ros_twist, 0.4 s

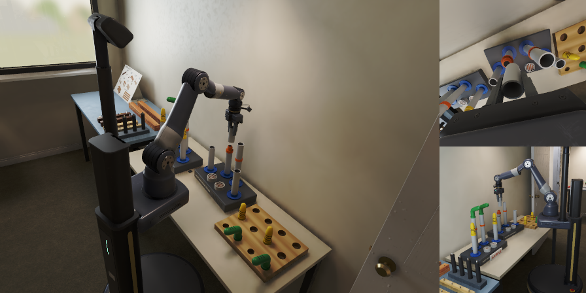R 580 -14 372, -1 0 -100, -34 -94 1, 37. Base. Camera -616 -822 1085, 70 52 -49, 63 -77 8

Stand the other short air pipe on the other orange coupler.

twist: {linear: {x: 0.033, y: 0.021, z: -0.016}, angular: {x: 0.00, y: 0.00, z: 0.00}}
gripper: {position: 0.027}
cmd_vel: {linear: {x: 0.000, y: 0.000}, angular: {z: 0.000}}
